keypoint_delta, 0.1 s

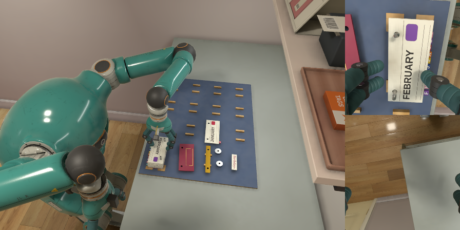R -163 681 321, 0 100 0, 27 0 96, 126, tips 0 -75 146, 12 74 147, -12 74 147. L -49 863 713, 1 100 -1, -99 1 15, 46, tips 0 32 146, 12 -31 147, -12 -31 146. Base. Camera 1754, 0 70 71, 100 0 0

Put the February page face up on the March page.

R500500500 L537485520488500502512500498t500506500i500494500m500494500 B500500500
